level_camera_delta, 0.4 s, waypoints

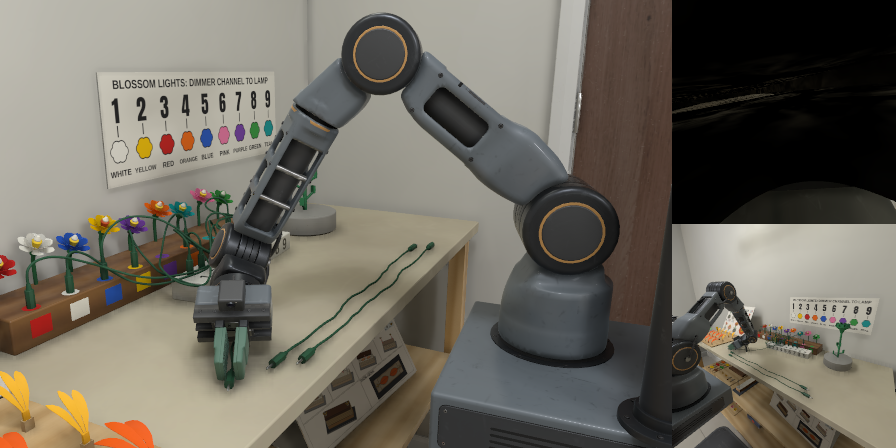R -127 343 643, 6 47 -88, 100 0 6, 11. Base. Camera 366, 0 25 97, 100 0 0

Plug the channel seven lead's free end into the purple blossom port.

R498491503502499499489 B500500500
